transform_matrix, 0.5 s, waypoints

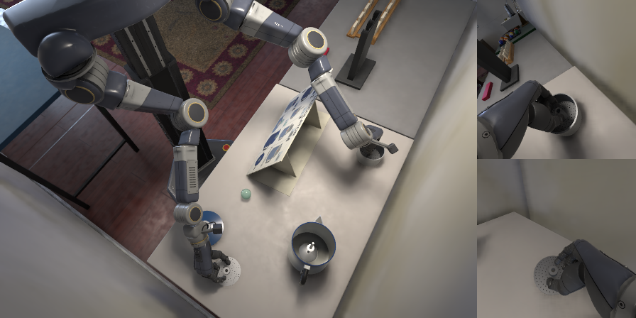R 568 -234 18, 43 31 -85, 59 -81 0, 19, tips 15 23 125, 15 71 125, 6 43 74, -9 40 66, -21 39 59. L 595 432 49, 20 5 -98, 24 -97 0, 3, tips 15 -33 125, 16 -60 126, 6 -43 74, -10 -40 65, -21 -39 59. Base. Camera 761 -195 1028, -42 22 -88, 63 77 -11
right matrix: 0.686 0.589 0.428 0.568 0.499 -0.808 0.313 -0.234 0.530 -0.001 -0.848 0.018; gripper: 0.019; thumb: 0.015 0.023 0.125; index: 0.015 0.071 0.125; middle: 0.006 0.043 0.074; ring: -0.009 0.040 0.066; little: -0.021 0.039 0.059
left matrix: 0.952 0.237 0.196 0.595 0.232 -0.972 0.048 0.432 0.202 0.000 -0.979 0.049; gripper: 0.003; thumb: 0.015 -0.033 0.125; index: 0.016 -0.060 0.126; middle: 0.006 -0.043 0.074; ring: -0.010 -0.040 0.065; little: -0.021 -0.039 0.059
base: 0.000 0.000 0.000

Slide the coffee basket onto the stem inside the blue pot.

right matrix: 0.682 0.595 0.425 0.568 0.505 -0.803 0.315 -0.234 0.529 -0.001 -0.849 0.017; gripper: 0.020; thumb: 0.015 0.022 0.124; index: 0.015 0.071 0.126
left matrix: 0.953 0.233 0.195 0.594 0.228 -0.972 0.047 0.431 0.201 0.000 -0.980 0.049; gripper: 0.001; thumb: 0.016 -0.042 0.122; index: 0.016 -0.052 0.124; middle: 0.006 -0.043 0.068; ring: -0.010 -0.040 0.060; little: -0.020 -0.039 0.055
